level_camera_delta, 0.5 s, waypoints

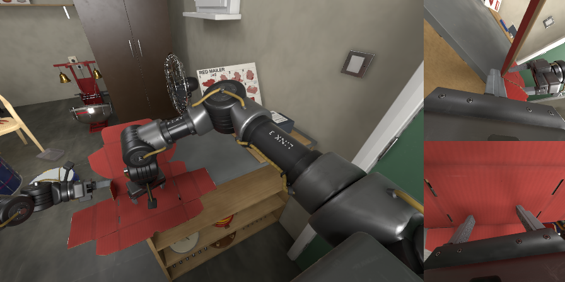R -231 540 379, -21 95 25, -77 0 -64, 91. L -361 517 414, 82 27 50, 55 -59 -59, 0. Base. Camera 1418, 0 62 79, 100 0 0

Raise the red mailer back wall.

R501509502499500500501 L515479476552526524501 B500500500
